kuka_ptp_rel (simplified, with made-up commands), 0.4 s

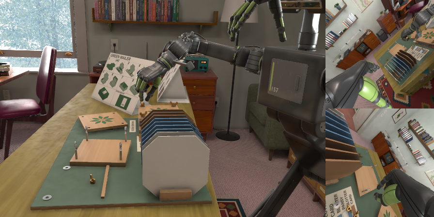R joints 107 49 -100 105 59 -64 46, 579 -218 205, 21 -19 -96, 95 26 16, 2, tips 15 34 125, 16 59 125, 6 44 74, -10 40 66, -21 40 59. L joints 114 41 -56 83 96 -105 14, 461 202 459, 0 0 -100, -83 56 0, 96, tips 15 12 123, 21 -106 124, 4 -106 125, -13 -107 122, -28 -104 102. Torso joints 397. Base. Camera 998 764 508, -43 -85 -31, -90 44 2

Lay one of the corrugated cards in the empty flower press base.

R: PTP_REL {A1 3.22, A2 0.34, A3 0.41, A4 14.40, A5 -4.85, A6 2.57, A7 -11.64}
R: GRIP(3.1)
L: PTP_REL {A1 0.04, A2 -0.08, A3 -0.03, A4 -0.19, A5 -0.04, A6 -0.02, A7 -0.09}
